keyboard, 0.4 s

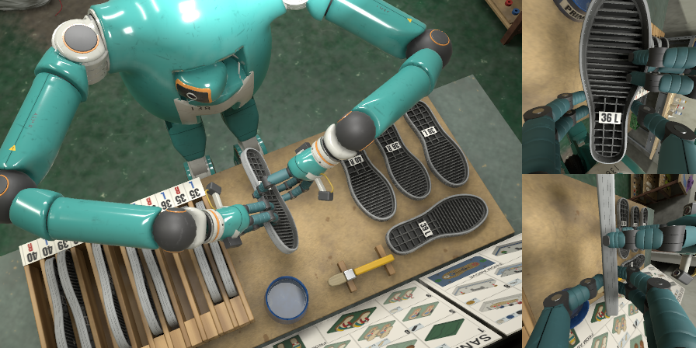R -7 905 268, 64 71 29, 67 -70 26, 8, tips 0 -13 144, 12 13 146, -12 10 145. L 4 921 330, -66 71 -25, -66 -70 -27, 58, tips 0 38 145, 12 -38 146, -12 -36 146. Base. Camera 1118, -2 93 38, 100 2 0

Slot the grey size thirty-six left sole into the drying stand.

R> x8 middle 0 -1 0 L> r1 thumb 0 26 6 index 0 -22 4 middle 0 -20 4
